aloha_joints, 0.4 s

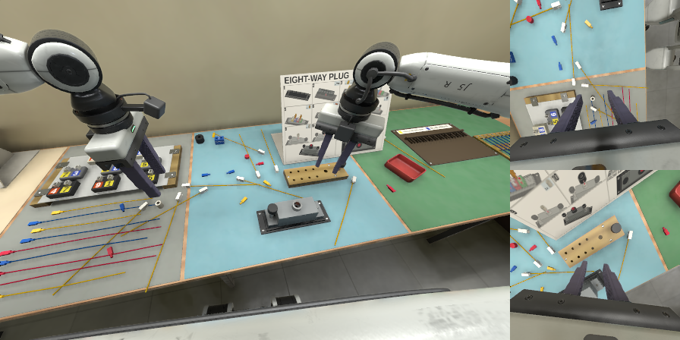R joints 99 52 -96 104 -84 90 87, 454 -250 115, 0 0 -100, -58 -81 0, 38. L joints 118 47 -113 112 107 -82 -26, 420 210 147, 0 0 -100, -100 -7 0, 61. Torso joints 281. Base. Head -6 50. Camera 147 -8 484, 64 -6 -76, -10 -100 0
[2.064, 0.823, -1.977, 1.948, 1.865, -1.424, -0.461, 0.47, 1.730, 0.912, -1.680, 1.819, -1.467, 1.563, 1.523, 0.30, 0.281, 0.000, 0.000, 0.000, -0.100, 0.870]

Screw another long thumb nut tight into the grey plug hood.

[2.064, 0.822, -1.977, 1.947, 1.865, -1.424, -0.461, 0.47, 1.677, 0.958, -1.678, 1.573, -1.510, 1.556, 0.921, 0.30, 0.281, 0.000, 0.000, 0.000, -0.098, 0.870]
